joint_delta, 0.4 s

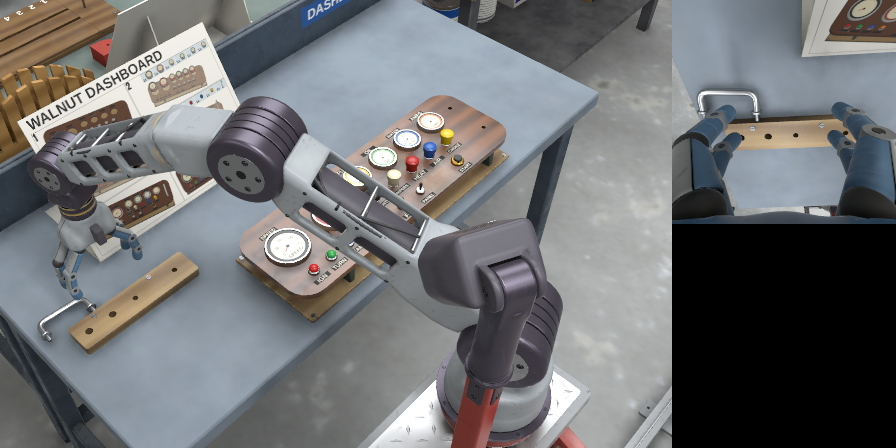R joints -22 55 64 1 63 113, 924 270 76, -4 -1 -100, -2 -100 1, 107, tips 18 -62 147, 18 62 147, -18 62 147, -18 -62 147. Torso joints 441. Base. Camera 0 626 1184, 46 -48 -74, -72 -69 0

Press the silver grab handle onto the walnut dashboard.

R454630270502601590499t500500500i500500500m500500500r500500500 B500500500
